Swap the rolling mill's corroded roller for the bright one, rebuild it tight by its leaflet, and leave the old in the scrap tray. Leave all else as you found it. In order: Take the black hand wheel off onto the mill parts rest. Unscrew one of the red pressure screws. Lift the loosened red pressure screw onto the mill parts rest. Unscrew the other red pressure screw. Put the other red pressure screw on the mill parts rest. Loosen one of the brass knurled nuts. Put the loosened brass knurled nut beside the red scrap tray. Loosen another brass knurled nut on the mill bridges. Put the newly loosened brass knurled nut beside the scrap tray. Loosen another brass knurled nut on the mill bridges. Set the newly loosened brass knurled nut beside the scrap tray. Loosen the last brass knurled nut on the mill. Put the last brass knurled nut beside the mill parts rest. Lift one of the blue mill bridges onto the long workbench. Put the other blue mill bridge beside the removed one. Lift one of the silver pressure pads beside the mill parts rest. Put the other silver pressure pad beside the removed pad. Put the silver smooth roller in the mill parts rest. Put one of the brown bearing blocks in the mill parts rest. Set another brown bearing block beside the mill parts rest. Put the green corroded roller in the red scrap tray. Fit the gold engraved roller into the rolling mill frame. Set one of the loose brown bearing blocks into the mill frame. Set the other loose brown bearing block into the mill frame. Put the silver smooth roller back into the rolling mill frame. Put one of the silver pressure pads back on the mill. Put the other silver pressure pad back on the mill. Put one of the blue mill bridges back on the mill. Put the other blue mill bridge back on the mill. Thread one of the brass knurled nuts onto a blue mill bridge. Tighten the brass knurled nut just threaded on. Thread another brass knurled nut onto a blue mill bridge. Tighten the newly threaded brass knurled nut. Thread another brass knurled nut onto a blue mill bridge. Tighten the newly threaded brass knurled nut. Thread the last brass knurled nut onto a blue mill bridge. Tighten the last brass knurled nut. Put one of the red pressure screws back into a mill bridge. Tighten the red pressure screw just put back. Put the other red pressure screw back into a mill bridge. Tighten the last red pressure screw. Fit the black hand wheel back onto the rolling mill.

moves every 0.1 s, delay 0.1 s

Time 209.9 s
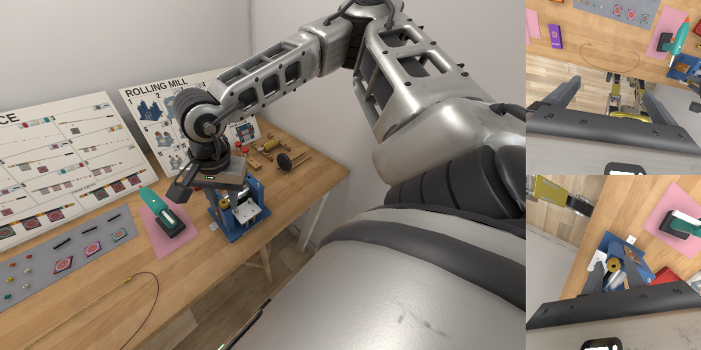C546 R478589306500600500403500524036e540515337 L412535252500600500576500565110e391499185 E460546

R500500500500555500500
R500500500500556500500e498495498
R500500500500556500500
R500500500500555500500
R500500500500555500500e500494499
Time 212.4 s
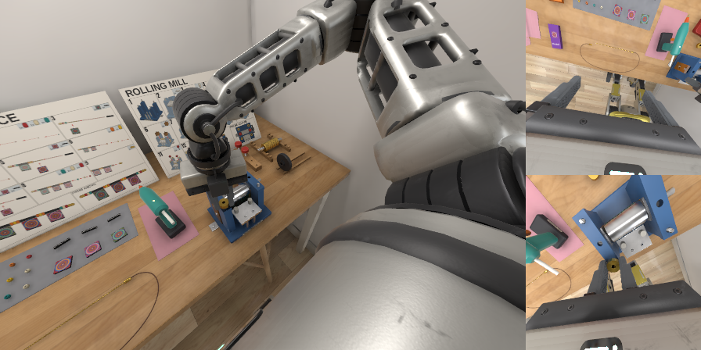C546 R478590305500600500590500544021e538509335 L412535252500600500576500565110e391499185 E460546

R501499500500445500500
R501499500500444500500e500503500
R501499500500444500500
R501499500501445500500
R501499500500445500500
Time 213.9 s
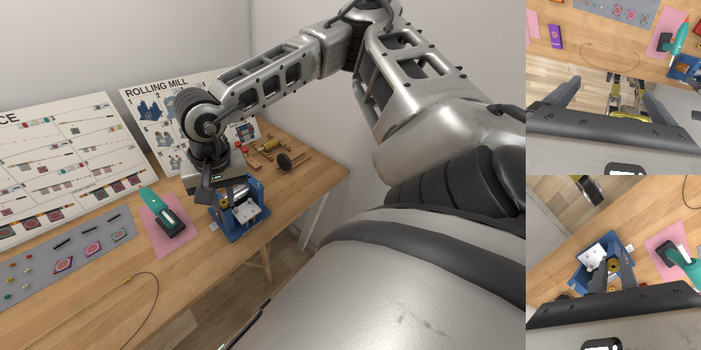C546 R478589305500600499409500458021e540516338 L412535252500600500576500565110e391499185 E460546

R500498501501444500500e500501500
R500498500500445500500
R500499500500445500500
R500500500500448500500
R500500500500467500500e500500500
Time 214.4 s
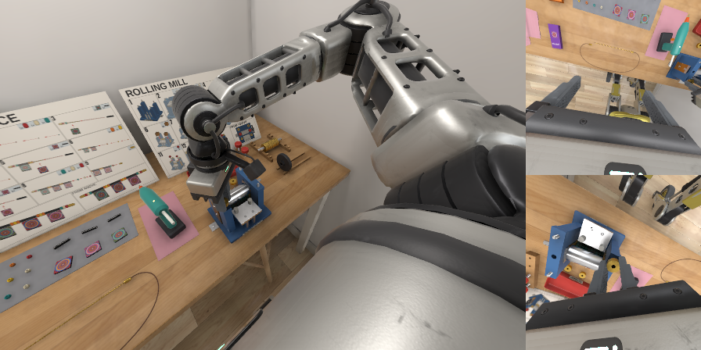C546 R478589305500600500491500400021e540518338 L412536252500600500576500565110e391499185 E460546

R500500500
hold
hold
R500493500
R500485500
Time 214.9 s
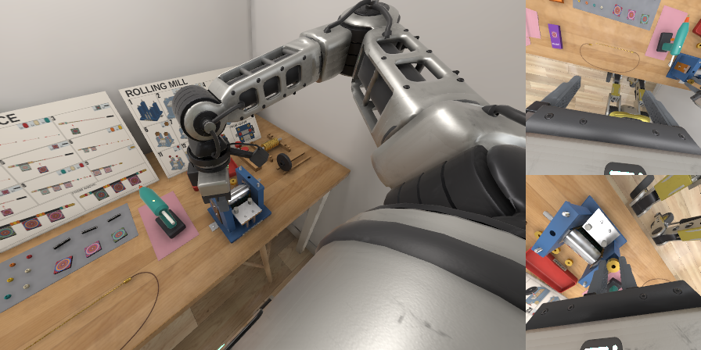C546 R478589305500600500520500402021e540518338 L412535252500600500576500565110e391499185 E460546

R500482500
R501482502500503500500
R505481513500520500500
R509480524500538500500e522491496
R512485531500548500500e526494496
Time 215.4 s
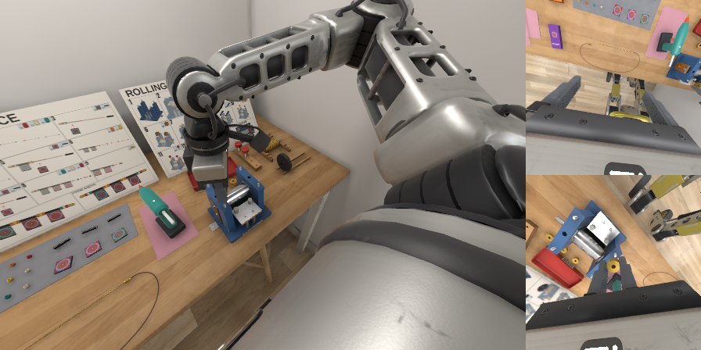C546 R479580308500600500507500400021e544515337 L412535252500600500576500565110e391499185 E460546

R513492535500552500500e525500497
R514499537500553500500e523504497
R514504537500552500500e521505497
R514510536500552500500e518508498
R514515535500552500500e514508498
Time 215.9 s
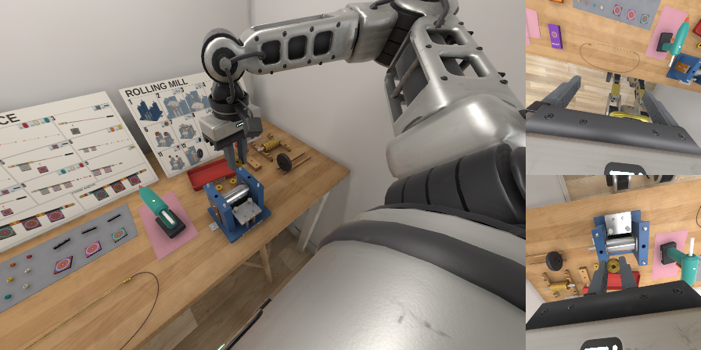C546 R486576326500600500423499437021e557515335 L412535252500600500576500565110e391499185 E460546

R513521533500552500500e511509499
R512526532500552500500e508510500
R511535529501552500500
R510543525501552500500
R507549519500549500500
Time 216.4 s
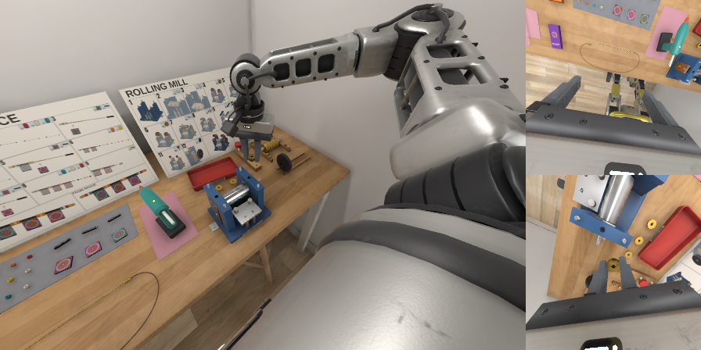C546 R493589344500600500405500530021e563521335 L412536252500600500576500565110e391499185 E460546

R505551513500545500500
R503548507501538500500e491512504
R501542503501530500500
R500529501500517501500
R500517500500506501500
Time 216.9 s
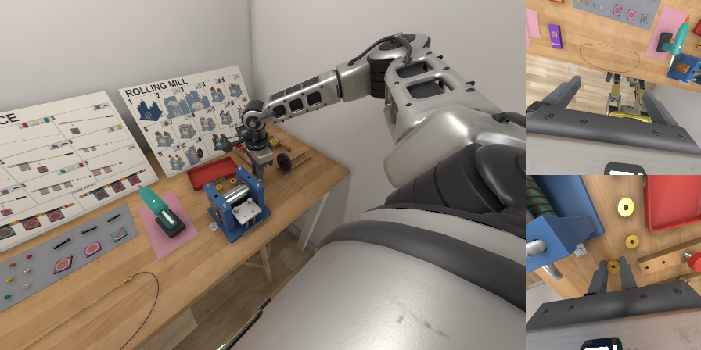C546 R495615351500600500453500588021e559528337 L412535252500600500576500565110e391499185 E460546

R500507500
hold
hold
R500500500500500500515
hold
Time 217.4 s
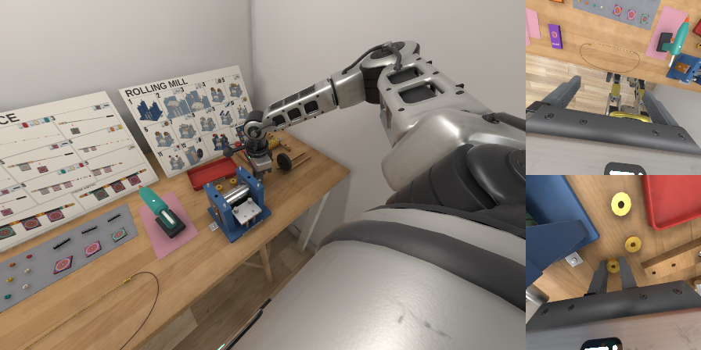C546 R495620351500600500458500591021e558530338 L412535252500600500576500565110e391499185 E460546

hold
hold
R500499500
R500495500
R499487500
R499473499500505500500
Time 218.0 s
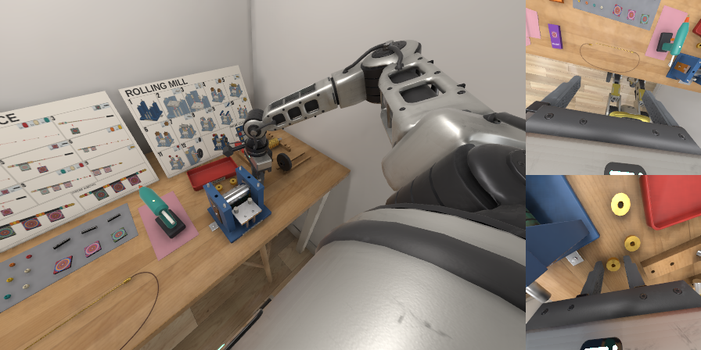C546 R495618351500600500458500591036e558530338 L412535252500600500576500565110e391499185 E460546

R499461497500511500500
R497454495500515500500
R495452492499516499500e505480496
R492452487499518499500
R489455483500520500500
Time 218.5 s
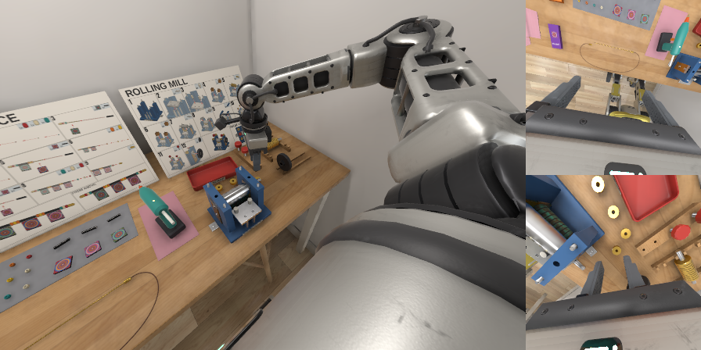C546 R493595348500600500481500598036e562523336 L412535252500600500576500565110e391499185 E460546

R486459477500522500500
R483463472500524500500
R479471467500527500500
R476480463499529500500e475479499
R475493460499530500500
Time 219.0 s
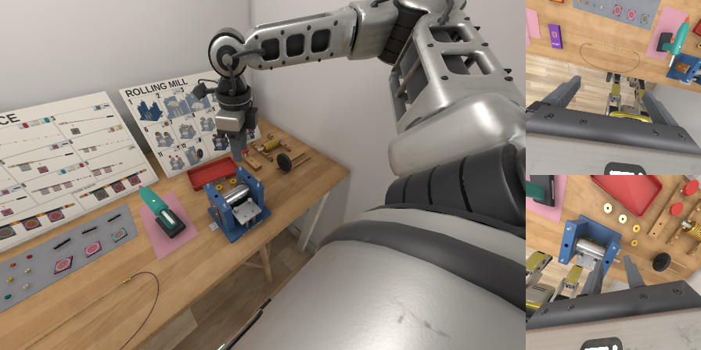C546 R484576333500600501526499597036e557514335 L412535252500600500576500565110e391499185 E460546

R475505460500530500500
R477520464499528500500
R481532471499525500500
R488537481500520500500
R494536490500515501500e482508502
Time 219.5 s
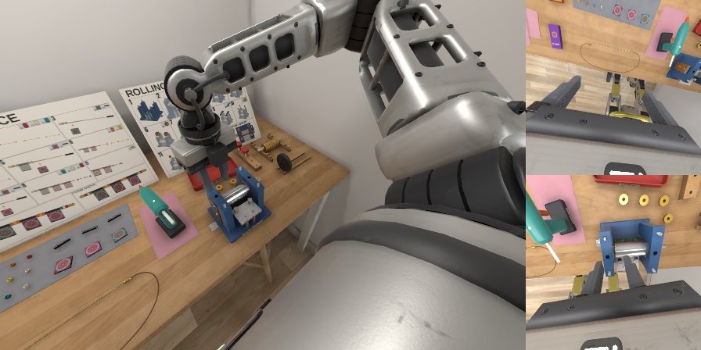C546 R472584315501600500570499572036e540508335 L412535252500600500576500565110e391499185 E460546

R498525496500508501500
R500512499
R500504500
hold
hold
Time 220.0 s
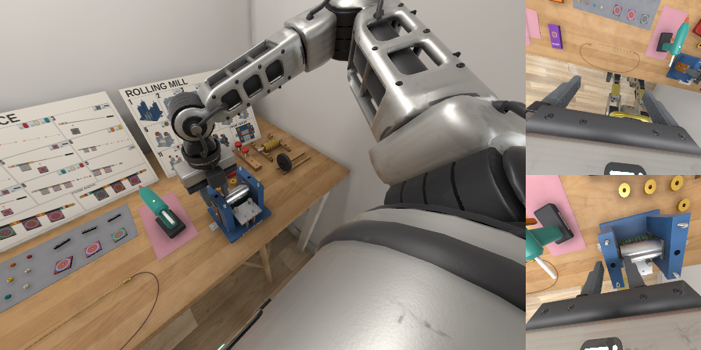C546 R472594313500600500577500564036e534511336 L412535252500600500576500565110e391499185 E460546

R500500500500500500464
hold
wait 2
R500498500
R500492500
R500484500
